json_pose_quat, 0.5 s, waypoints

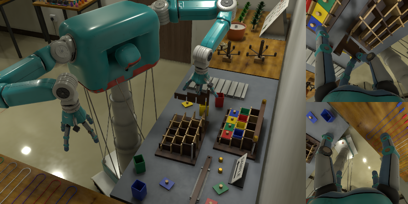R 328 -384 330, -1 -1 -100, -91 -41 1, 126, tips 0 -73 123, 72 0 123, 0 72 123, -72 0 123. L 359 230 214, -4 1 -100, 43 -90 -3, 0, tips 0 5 122, 85 0 118, 0 -6 123, -76 0 121. Base. Camera 1079 -621 1045, -62 48 -62, 65 76 -5
{"right": {"position": [0.328, -0.384, 0.330], "rotation": [0.008, 0.841, -0.541, -0.002], "gripper": 0.126, "thumb": [0.000, -0.073, 0.123], "index": [0.072, 0.000, 0.123], "middle": [0.000, 0.072, 0.123], "ring": [-0.072, 0.000, 0.123]}, "left": {"position": [0.359, 0.230, 0.214], "rotation": [0.011, -0.975, -0.221, 0.019], "gripper": 0.000, "thumb": [0.000, 0.005, 0.122], "index": [0.085, 0.000, 0.118], "middle": [0.000, -0.006, 0.123], "ring": [-0.076, 0.000, 0.121]}, "base": [0.000, 0.000, 0.000]}

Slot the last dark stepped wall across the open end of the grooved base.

{"left": {"position": [0.360, 0.216, 0.196], "rotation": [0.010, -0.967, -0.253, 0.020], "thumb": [0.000, -0.023, 0.097], "index": [0.086, 0.000, 0.117], "middle": [0.000, 0.031, 0.082], "ring": [-0.076, 0.000, 0.122]}}
